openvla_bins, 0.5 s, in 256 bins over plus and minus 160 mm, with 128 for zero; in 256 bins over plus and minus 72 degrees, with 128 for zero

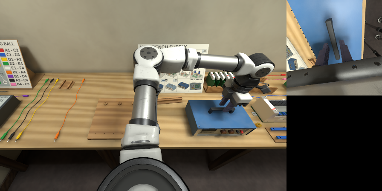R 376 52 579, 0 67 74, 2 74 -67, 28. Base. Head 0 48. Camera 610, 0 -67 -74

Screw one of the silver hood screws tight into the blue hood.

62 123 117 128 105 101 50 128 128 128 128 128
